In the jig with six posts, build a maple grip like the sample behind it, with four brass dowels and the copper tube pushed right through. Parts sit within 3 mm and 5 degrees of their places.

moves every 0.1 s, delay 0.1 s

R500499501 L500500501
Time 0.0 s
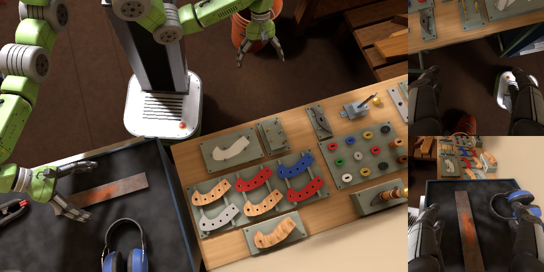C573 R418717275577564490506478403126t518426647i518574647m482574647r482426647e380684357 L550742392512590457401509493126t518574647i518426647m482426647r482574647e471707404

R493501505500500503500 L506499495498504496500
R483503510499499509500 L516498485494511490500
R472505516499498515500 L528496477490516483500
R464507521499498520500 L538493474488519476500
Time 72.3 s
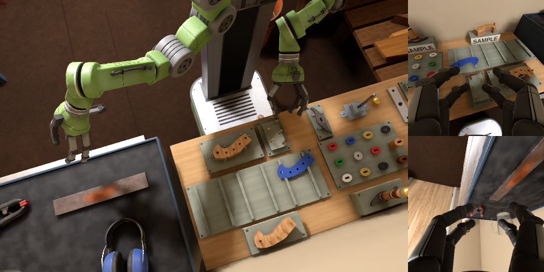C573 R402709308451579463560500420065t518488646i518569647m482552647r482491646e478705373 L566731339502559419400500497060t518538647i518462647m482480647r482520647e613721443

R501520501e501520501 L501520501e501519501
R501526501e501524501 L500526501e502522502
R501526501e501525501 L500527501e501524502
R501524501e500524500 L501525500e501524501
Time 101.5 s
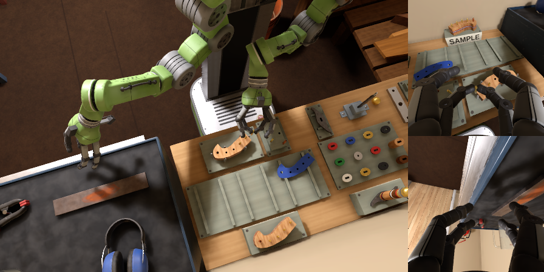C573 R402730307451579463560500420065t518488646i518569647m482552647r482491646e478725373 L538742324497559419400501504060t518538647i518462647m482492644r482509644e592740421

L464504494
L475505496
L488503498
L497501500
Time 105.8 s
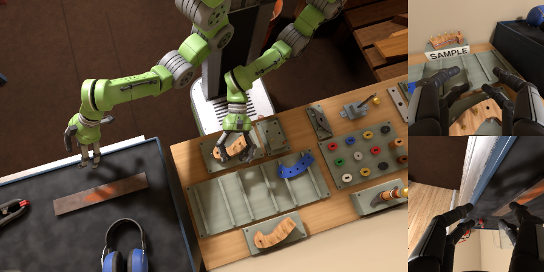C573 R402730308451579463560500420065t518488646i518569647m482552647r482491646e478725373 L525747301497542409400501503060t518538647i518462647m482480646r482519646e581742410

L504497453480497500500
L505493455480496500500
L506490458480496500500
L507485467480497500500
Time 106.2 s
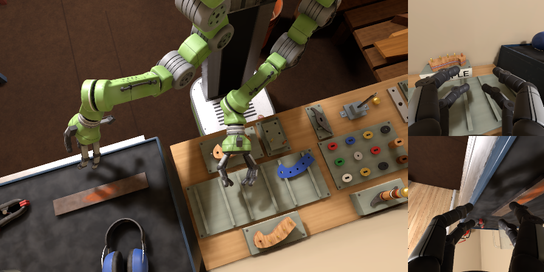C573 R402730307451579463560500420065t518488646i518569647m482552647r482491646e479725373 L527744280503513401400501497060t518538647i518462647m482480646r482519646e575744400

L507485478482497500500
L504491490488498500500
L502501498
L501506501
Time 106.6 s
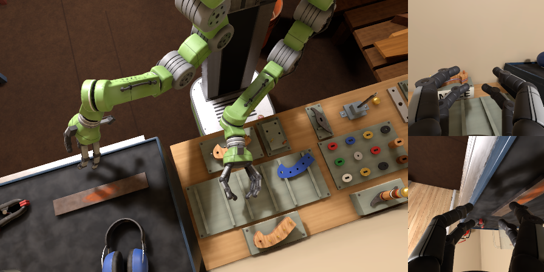C573 R402730307451579463560500420065t518488646i518569647m482552647r482491646e479725374 L528741273506496400400500494060t518538647i518462647m482480646r482519646e573744396

L501507500
L503511500
L504513500
L503514501497500499500
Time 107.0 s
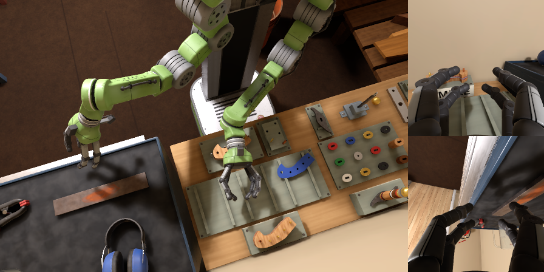C573 R402730308451579463560500420065t518488646i518569647m482552647r482491646e479725374 L528743273506499400400499494060t518538647i518462647m482480646r482519646e573744396

L503515501
L503517502
L504517502
L504517502
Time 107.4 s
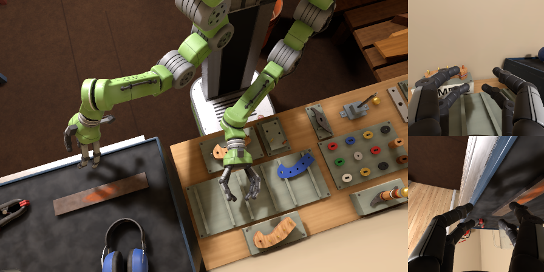C573 R402730308451579463560500420065t518488646i518569647m482552647r482491646e479725373 L528744273505500400400500495060t518538647i518462647m482480646r482519646e573744395

hold
hold
L504522503
L505526503
hold
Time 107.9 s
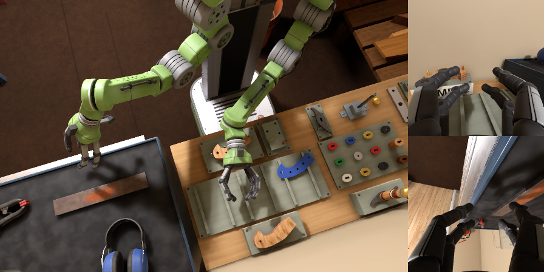C573 R402730308451579463560500420065t518488646i518569647m482552647r482491646e478725373 L528744273505499400400499495060t518538647i518462647m482480646r482519646e573744396

L505525502
hold
hold
L505526502
L505527503
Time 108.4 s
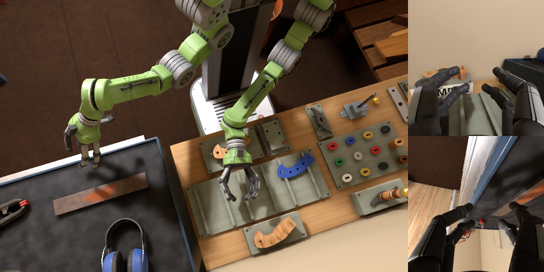C573 R402730308451579463560500420065t518488646i518569647m482552647r482491646e478725373 L528745273505499400400499495060t518538647i518462647m482480646r482519646e573744396

L505527503
hold
hold
hold
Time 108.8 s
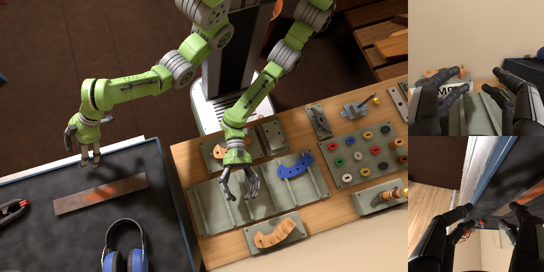C573 R402729308451579463560500420065t518488646i518569647m482552647r482491646e478725373 L528746273505499400400499495060t518538647i518462647m482480646r482519646e573744396

L506526502
L506527502
L506527502
hold
hold
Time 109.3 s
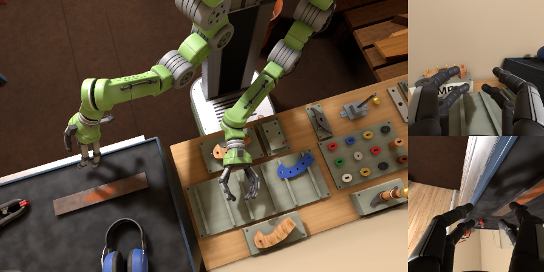C573 R402729308451579463560500420065t518488646i518569647m482552647r482491646e478725373 L528746273505498400400499495060t518538647i518462647m482480646r482519646e573745396

L505527502
L505528502
hold
L506526502
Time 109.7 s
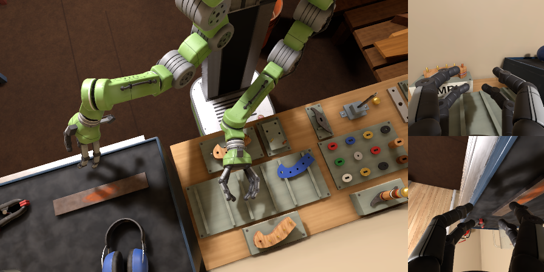C573 R402729308451579463560500420065t518488646i518569647m482552647r482491646e478725373 L528747273504498400400499496060t518538647i518462647m482480646r482519646e573745396

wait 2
L506527502
L506528502
L506528503
hold
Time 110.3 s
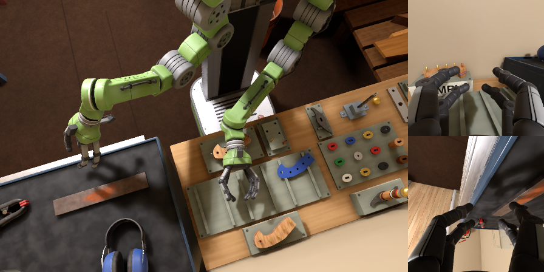C573 R402729308451579463560500420065t518488646i518569647m482552647r482491646e478725373 L528747273504498400400499496060t518538647i518462647m482480646r482519646e573745396

hold
hold
L507527502
L507528502
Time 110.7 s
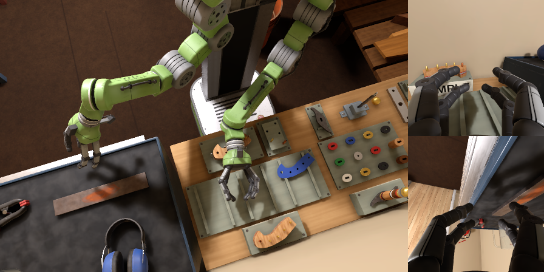C573 R402729308451579463560500420065t518488646i518569647m482552647r482491646e478725373 L528748273504498400400499496060t518538647i518462647m482480646r482519646e573745396

hold
hold
hold
L507530503
L507532503
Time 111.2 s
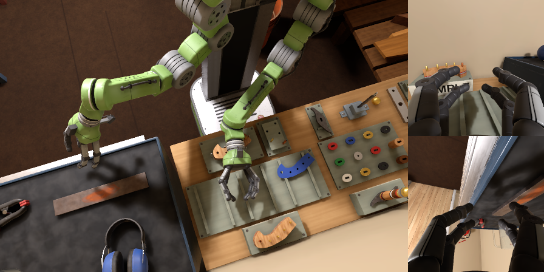C573 R402729308451579463560500420065t518488646i518569647m482552647r482491646e478725373 L528748273504498400400499496060t518538647i518462647m482480646r482519646e573745396

hold
hold
hold
L507530502
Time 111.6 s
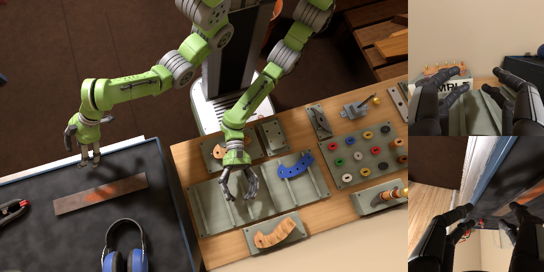C573 R402729308451579463560500420065t518488646i518569647m482552647r482491646e478725373 L528749273504498400400499496060t518538647i518462647m482480646r482519646e573745396

L507531502
hold
hold
L508511502499498499500
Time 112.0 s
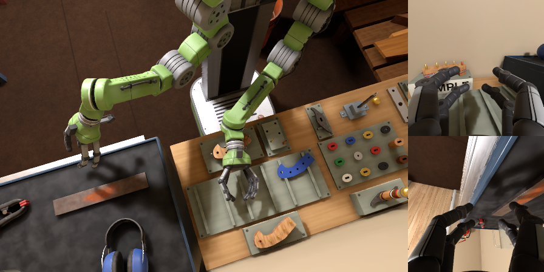C573 R402729308451579463560500420065t518488646i518569647m482552647r482491646e478725373 L528749273504498400400499496060t518538647i518462647m482480646r482519646e573745396

L508495502500498499500
L510485506500500499500
L513478513500502500500
L522489526506504500500
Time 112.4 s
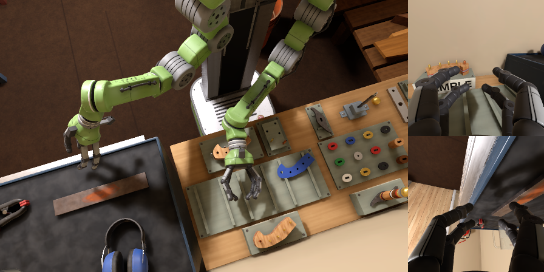C573 R402730307451579463560500420065t518488646i518569647m482552647r482491646e478725373 L531747275504505400400501496060t518538647i518462647m482480646r482519646e576746399

L530494535510505499500
L536497540513506499500
L536497541514506499500
L536497541515506499500
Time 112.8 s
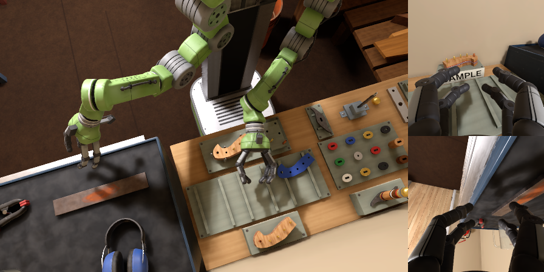C573 R402729308451579463560500420065t518488646i518569647m482552647r482491646e479725373 L543746288498520402400502503060t518538647i518462647m482480646r482519646e586746410

L536498541516506499500
L536497541516506499500
L536497541515506499500
L537498541515506499500
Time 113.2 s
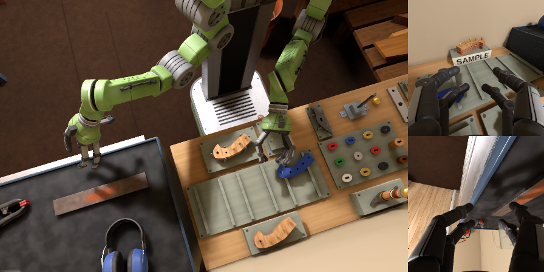C573 R402730307451579463560500420065t518488646i518569647m482552647r482491646e478725373 L557746304490541409401502512060t518538647i518462647m482480646r482519646e596742426

L535500540515506499500e505492530
L527511531512505500500
L517522520508503500500
L509525510
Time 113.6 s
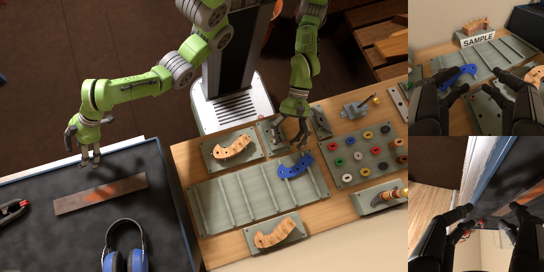C573 R402729308451579463560500420065t518488646i518569647m482552647r482491646e478726373 L570751319484557420402500520060t518538647i518462647m482480646r482519646e600738440

L503520504
L501512501501500500500
hold
hold
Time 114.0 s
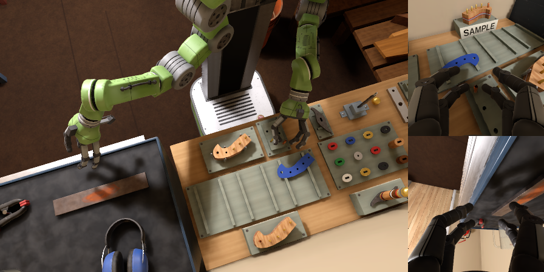C573 R402730308451579463560500420065t518488646i518569647m482552647r482491646e478726373 L571756320484559421402500520060t518538647i518462647m482480646r482519646e600739442

hold
Lm500515497r500485497
hold
Lm500514497r500486497
Lm500511497r500490497
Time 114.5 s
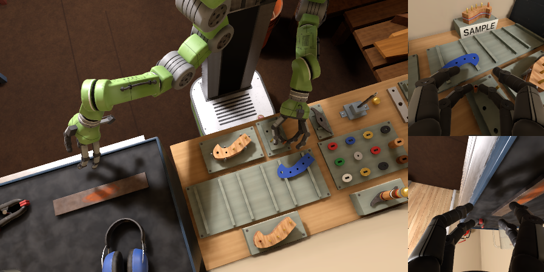C573 R402730308451579463560500420065t518488646i518569647m482552647r482491646e478726373 L571756320484559421402500520060t518538647i518462647m482490645r482510645e600739442

Lm500516494r500484494
Lm500517493r500483493
Lm500519491r500481491
Lm500520489r500480489
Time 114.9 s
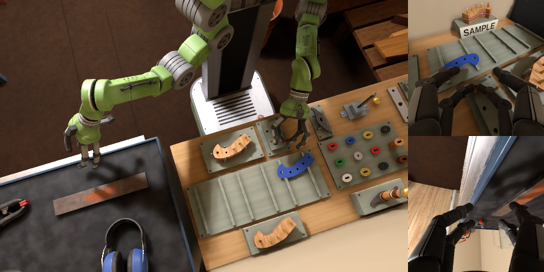C573 R402730308451579463560500420065t518488646i518569647m482552647r482491646e478726373 L571756320484559421402500520060t518538647i518462647m482491646r482509646e600739442

hold
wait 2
L501490501
Re500499500 L500478501e499503493
Re500498500 L497465500e497506485
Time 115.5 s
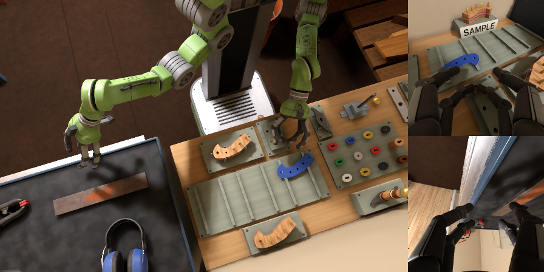C573 R402730308451579463560500420065t518488646i518569647m482552647r482491646e478726373 L571755320484559421402500520060t518538647i518462647m482491646r482509645e600739442

L491459499500502500500e496504479
L473470498500505500500e497500477
L456486496500508500500e497500476
L445497495500509500500e495501474
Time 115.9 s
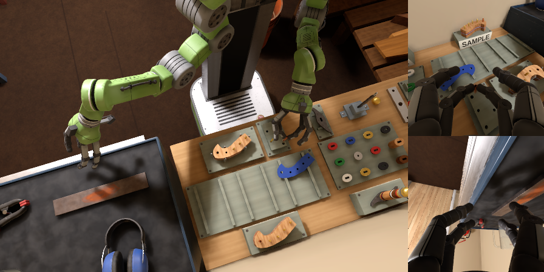C573 R402730308451579463560500420065t518488646i518569647m482552647r482491646e478725373 L563741319480559422403500524060t518538647i518462647m482491646r482509645e598740432

L443499494500510500500e491501474
L442501494500510500500e487501474
L443500495500510500500e484500474
L444500495500510501500e481499475
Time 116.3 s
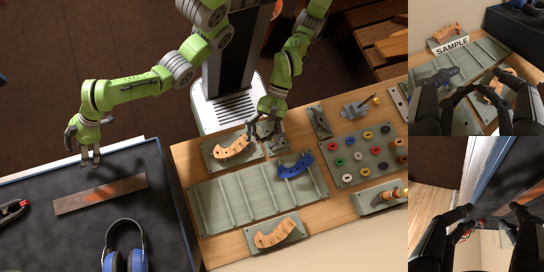C573 R402730307451579463560500420065t518488646i518569647m482552647r482491646e479725374 L543741317472559424406500535060t518538647i518462647m482491646r482509645e595740423

L444500495500510501500e479498476
L445502495500509501500e478498477
Re500499500 L449503495500508501500e477498478
L459505496
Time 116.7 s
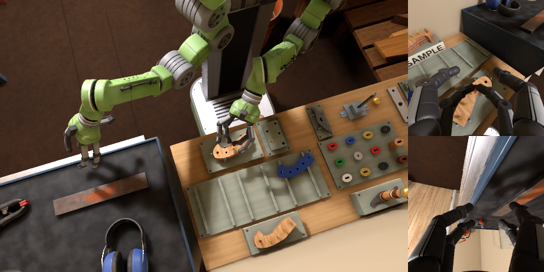C573 R402730307451579463560500420065t518488646i518569647m482552647r482491646e479725374 L516742315462559429412500548060t518538647i518462647m482491646r482509645e584739411

L471504498
L485504500499501500500
hold
hold
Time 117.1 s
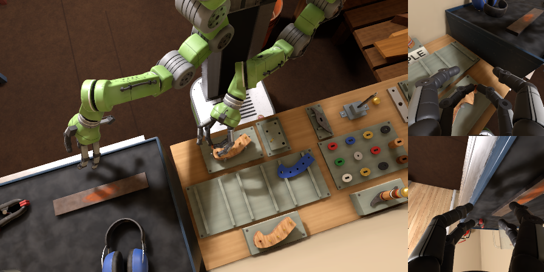C573 R402730307451579463560500420065t518488646i518569647m482552647r482491646e479725374 L506743314460559430414500550060t518538647i518462647m482491646r482509645e580739408

hold
hold
hold
L507501498500500501500
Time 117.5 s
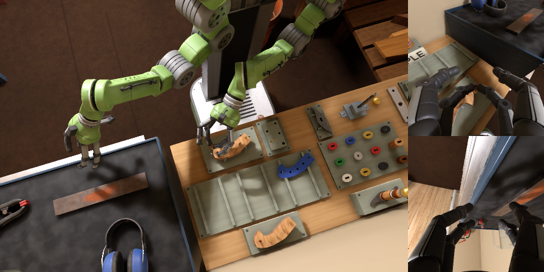C573 R402730307451579463560500420065t518488646i518569647m482552647r482491646e479725374 L506743314459559430414500551060t518538647i518462647m482491646r482509645e580739408

L513503494
L514504494
L511504496
L506504499499500500500
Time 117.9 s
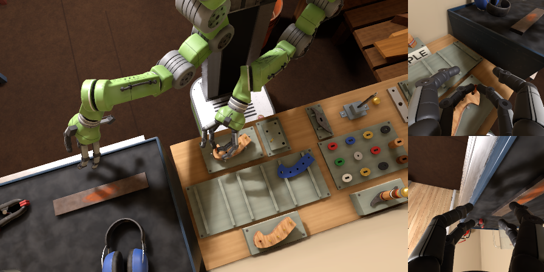C573 R402730307451579463560500420065t518488646i518569647m482552647r482491646e479725374 L510745311458558430414500551060t518538647i518462647m482491646r482509645e582740408

L502504500
L500504501
L500504501
L501503502
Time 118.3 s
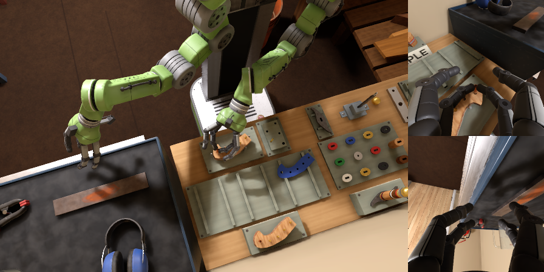C573 R402730307451579463560500420065t518488646i518569647m482552647r482491646e479725374 L510747311459558430414500551060t518538647i518462647m482491646r482509645e583740409

L501502502
hold
L500500501
hold
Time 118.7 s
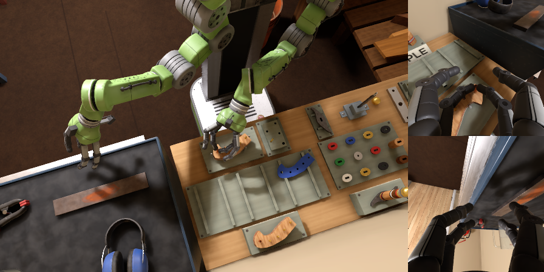C573 R402730307451579463560500420065t518488646i518569647m482552647r482491646e479725374 L511748311459558430414500551060t518538647i518462647m482491646r482509645e583741409

hold
L501503501
L501507501
L501510501
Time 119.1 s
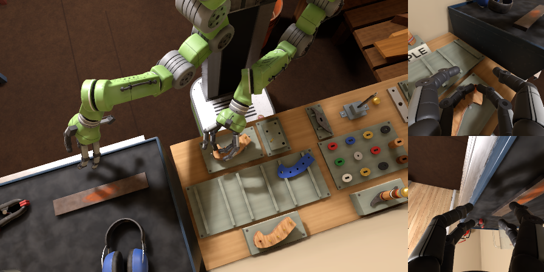C573 R402730307451579463560500420065t518488646i518569647m482552647r482491646e479725374 L511749311459558430414500551060t518538647i518462647m482491646r482509645e583741409

L501510501
L501510502
L500508502
L500505501
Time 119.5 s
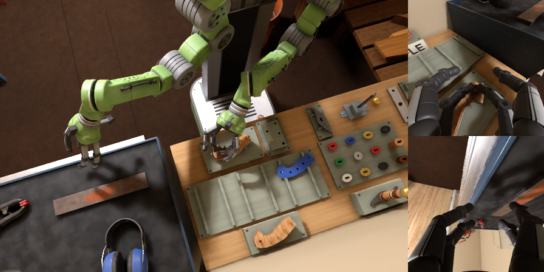C573 R402730307451579463560500420065t518488646i518569647m482552647r482491646e479725374 L511753311459558430414500551060t518538647i518462647m482491646r482508645e584742411

L501503501
L501502501
hold
hold
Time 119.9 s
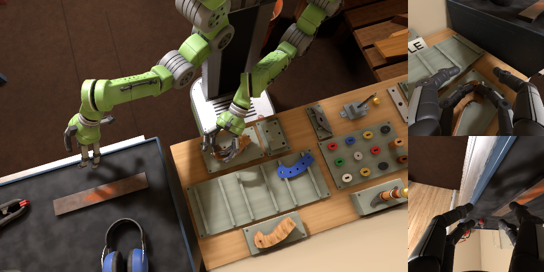C573 R402730307451579463560500420065t518488646i518569647m482552647r482491646e479725374 L511755311459558430414500551060t518538647i518462647m482491646r482508645e584743411

hold
Lm500489499r500511499
Lm500490498r500510498
Lm500490498r500510498
Lm500491501r500510501
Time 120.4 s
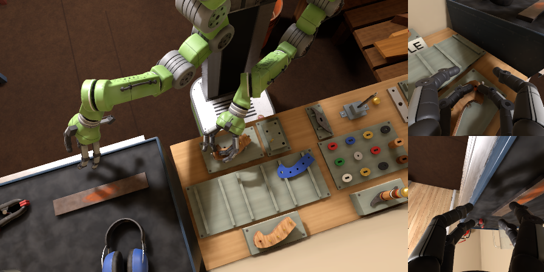C573 R402730307451579463560500420065t518488646i518569647m482552647r482491646e479725374 L511755311459558430414500551060t518538647i518462647m482484644r482516644e584743411

Lm500497502r500504502
Lm500500503r500501503
Lr500498502
hold
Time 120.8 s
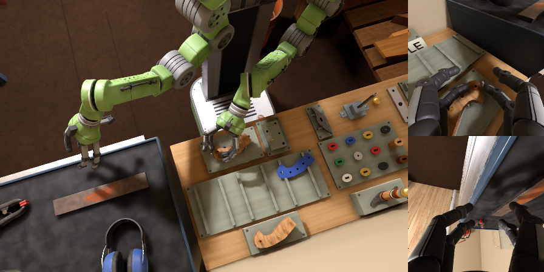C573 R402730307451579463560500420065t518488646i518569647m482552647r482491646e479725374 L511755311459558430414500551060t518538647i518462647m482479646r482521645e584743411

hold
hold
L501487501
L503477502500499500500
L518476505500494500500
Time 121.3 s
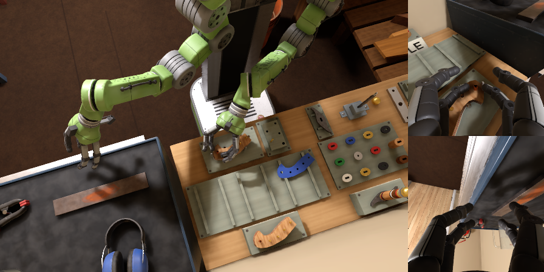C573 R402730307451579463560500420065t518488646i518569647m482552647r482491646e479725374 L511751311459558430414500551060t518538647i518462647m482480647r482520646e584742410

L535485510500489500500
L549492513500484500500
L554497515501482500500
L556500515501481500500
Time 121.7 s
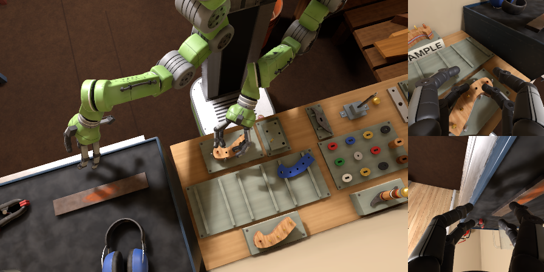C573 R402730307451579463560500420065t518488646i518569647m482552647r482491646e479725374 L523746314468558425408500539060t518538647i518462647m482480647r482520646e588741415

L557500514500481499500
L557500514500481499500
L554503514500481499500
L544512511500484500500
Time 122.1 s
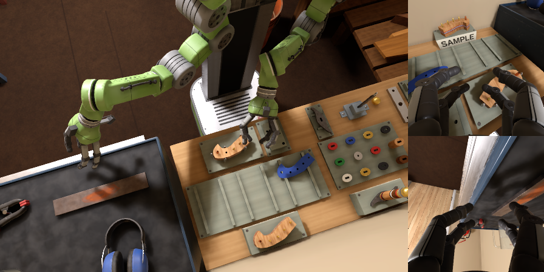C573 R402730308451579463560500420065t518488646i518569647m482552647r482491646e479725374 L546746319488559420401500514060t518538647i518462647m482480647r482520646e596742425

L533522508500489499500
L518526505500494499500
L507523502
L501513501500499500500
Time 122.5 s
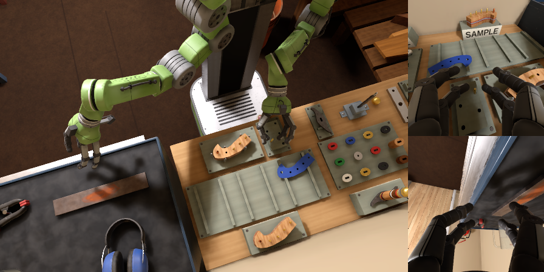C573 R402730308451579463560500420065t518488646i518569647m482552647r482491646e479725374 L560755322502559419400500498060t518538647i518462647m482480647r482520646e601743432

L501505501
hold
hold
Lm500509500r500490500
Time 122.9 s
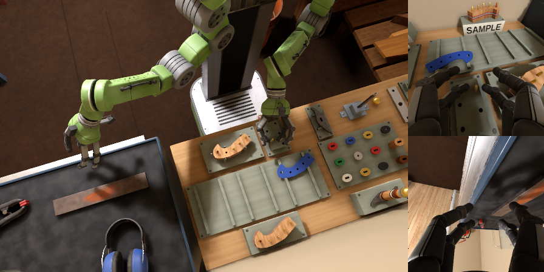C573 R402730307451579463560500420065t518488646i518569647m482552647r482491646e479725374 L560757322502559419400500497060t518538647i518462647m482480647r482520646e602743433

Lm500514498r500486498
Lm500514498r500487498
Lm500509498r500492498
Lm500508497r500492497
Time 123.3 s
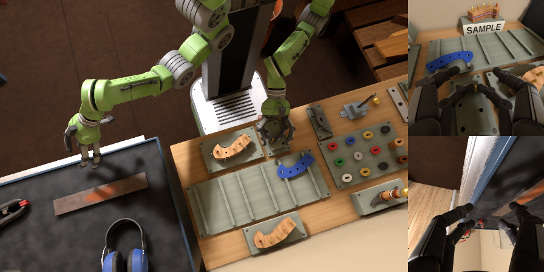C573 R402730308451579463560500420065t518488646i518569647m482552647r482491646e479725374 L561757322502559419400500497060t518538647i518462647m482491646r482509646e602743433

Lm500512495r500488495
Lm500516493r500484493
Lm500519491r500481491
Lm500520490r500481490
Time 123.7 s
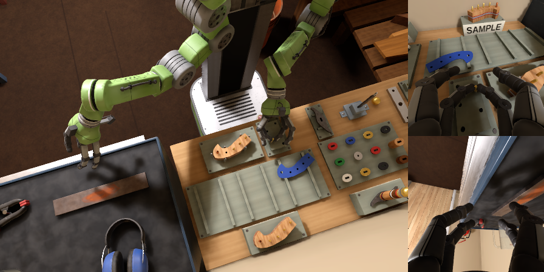C573 R402730308451579463560500420065t518488646i518569647m482552647r482491646e479725374 L560757322502559419400500497060t518538647i518462647m482492646r482508646e602743433

Lm500520489r500480489
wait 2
Lm500513492r500487492
Lr500486492
hold
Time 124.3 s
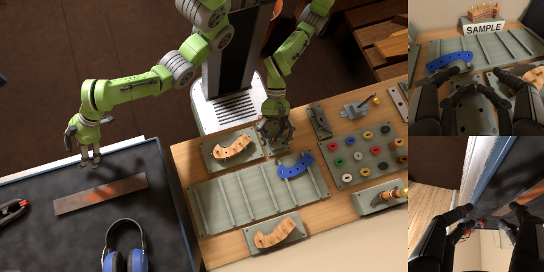C573 R402730308451579463560500420065t518488646i518569647m482552647r482491646e479725374 L560757322502559419400500497060t518538647i518462647m482492645r482508645e602743433

Lr500487493
hold
hold
hold
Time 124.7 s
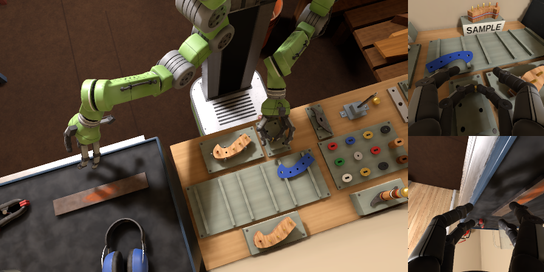C573 R402730308451579463560500420065t518488646i518569647m482552647r482491646e479725374 L560757322502559419400500497060t518538647i518462647m482492644r482508644e602743433

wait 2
L501490501
L500479501
L498466501
L493461501500502500500
L477469500500506500500
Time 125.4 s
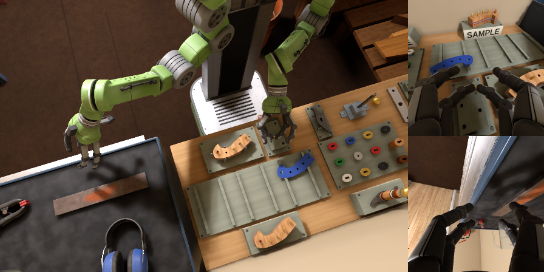C573 R402730308451579463560500420065t518488646i518569647m482552647r482491646e479725374 L560747322502559419400500498060t518538647i518462647m482492644r482508644e599741429

L459485499500510500500
L447496499500512500500
L445500500500512500500
L448501500500511501500
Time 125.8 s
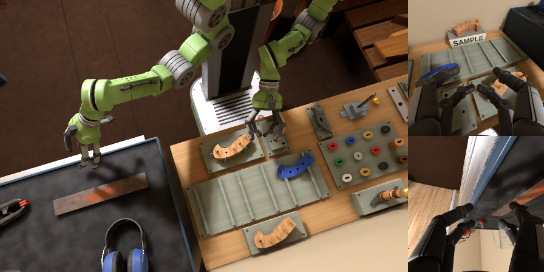C573 R402730308451579463560500420065t518488646i518569647m482552647r482491646e479725374 L542742322492559420401501511060t518538647i518462647m482492644r482508644e593740421

L452503500500509501500
L461505500500506501500
L472505501
L486504501
